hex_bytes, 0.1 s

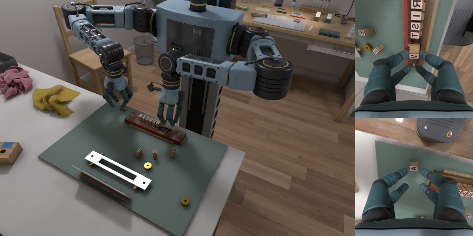R -217 595 754, 0 100 0, 97 0 -26, 24, tips 19 -20 131, 19 20 131, -19 20 131, -19 -20 131. L -7 574 633, -2 98 -18, 43 17 89, 15, tips 19 16 131, 19 -16 131, -19 -14 130, -19 12 131. Base. Camera 659, 2 66 75, 100 -4 0

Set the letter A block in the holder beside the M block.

800800800800800800CA0800800800800800800800800800800800800804806818800800800FF18007F47F480080D80080081D7F68007F1800800800800
